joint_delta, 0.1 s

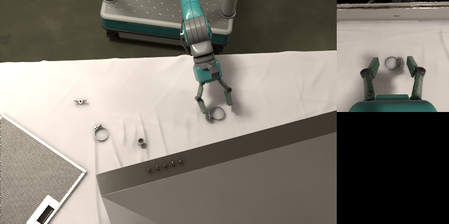R joints -14 13 97 13 -54 165, 985 217 41, 75 38 -55, 46 -89 0, 70. Camera 1630 107 1597, -36 -2 -93, -13 99 3

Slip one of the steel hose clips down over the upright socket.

R499505476502514498500
